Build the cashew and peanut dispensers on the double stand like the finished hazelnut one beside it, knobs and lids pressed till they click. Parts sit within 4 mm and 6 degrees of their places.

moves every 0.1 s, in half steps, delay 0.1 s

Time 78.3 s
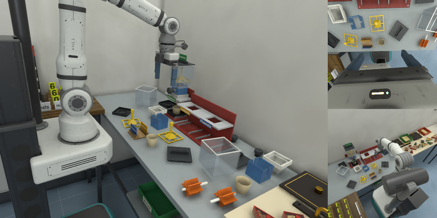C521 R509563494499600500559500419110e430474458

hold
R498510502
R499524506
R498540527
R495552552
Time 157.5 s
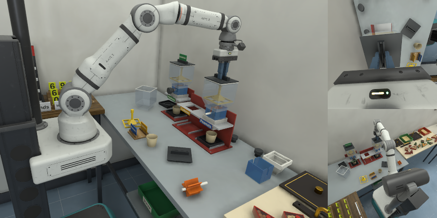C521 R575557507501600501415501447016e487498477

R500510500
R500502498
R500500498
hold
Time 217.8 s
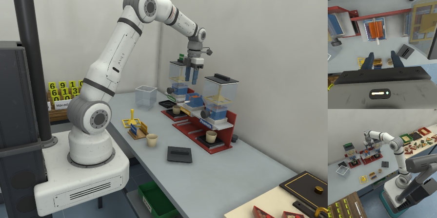C521 R543568529497600499548501412054e484489463

R522412425494532511500
R530426414494536513500
R535440407496538513500
R542458402496538515500
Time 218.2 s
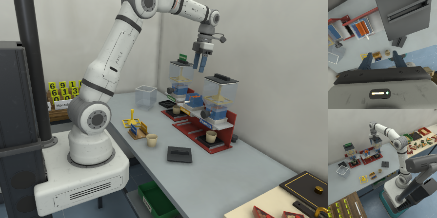C521 R548550512488599497525500403060e484486455

R548474399496538515500
R558492401498538514500
R563506406500540514500
R569524413500540514500
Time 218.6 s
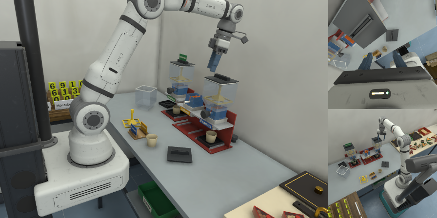C521 R560545491477597502496501400060e490486447

R574536423500538514500
R580550436503538516500
R585558449504538513500
R585568465504538513500
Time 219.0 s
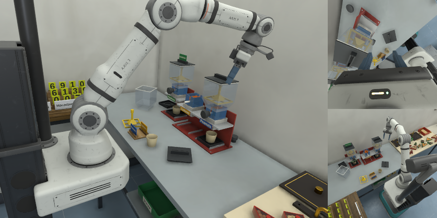C521 R576554475468594512466500406060e504493442

R586574479506538513500
R586580492508540511500
R583584500508540511500
R577586513508538511500
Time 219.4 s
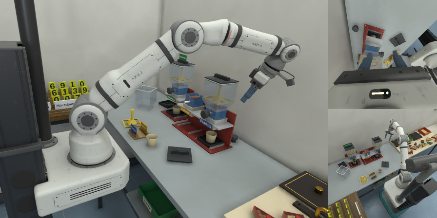C521 R595570471464590526440500420060e523508438

R575590524510538509500
R568594533512540508500
R562594540513540508500
R551596552513538506500
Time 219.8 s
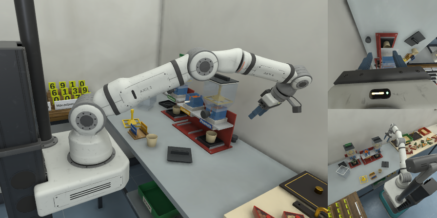C521 R611590476467584542420499440060e537529437

R541596560511534504500
R523592567509528503500
R510586569507522503500
R496570561504514501500
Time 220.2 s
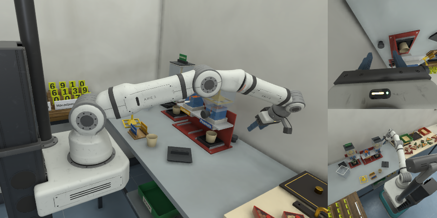C521 R618611489475580555408499460060e543544440

R490552550504508499500
R488532537
R491520522
R496508511
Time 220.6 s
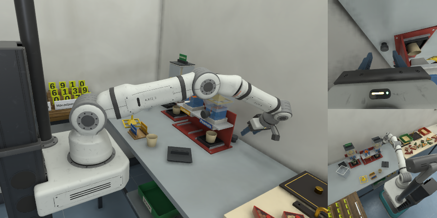C521 R616621499478578558406499465060e543547444

hold
hold
hold
R495508509
R489518518
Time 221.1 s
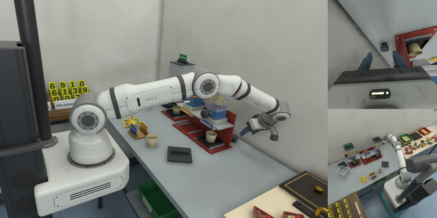C521 R616622500478578558406499465060e543547445

R481532532
R479540542
R474548551
R474550551
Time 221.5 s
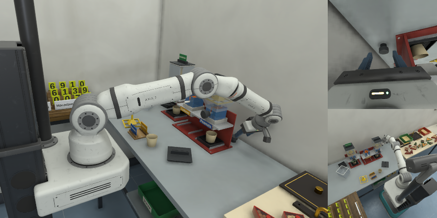C521 R612629507478578558406499465060e542548449

R477542544
R484532535
R488522524
R494514513
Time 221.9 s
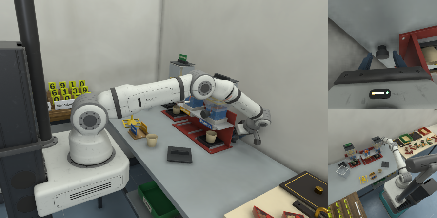C521 R608638516478578558406499465060e542551455

R497504505
hold
hold
R500500500500500500460
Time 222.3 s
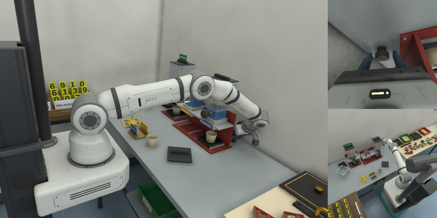C521 R607639517478578558406499465060e541552456

R500500500500500500460
R500500500500500500460
R500498500500500500460
R500498500500500500460
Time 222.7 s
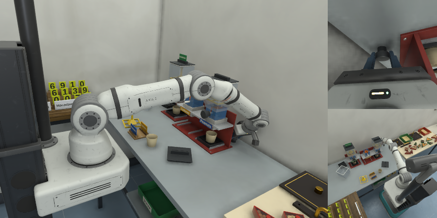C521 R607639517478578558406499465039e541552456

hold
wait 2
R507484483
R516466465
R524450449
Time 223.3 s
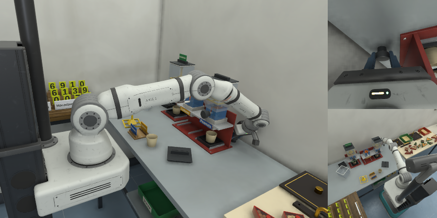C521 R608638516478578558406499465038e542552455

R528442440
R535430429500502498500
R537422419501506496500
R534416413500512488500
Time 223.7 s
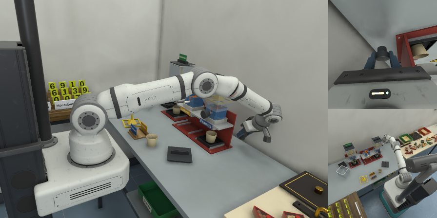C521 R614626504479579558406500466038e542546447

R525416411500518478500
R501420413497520468500
R472428418492516463500
R434444432485506462500
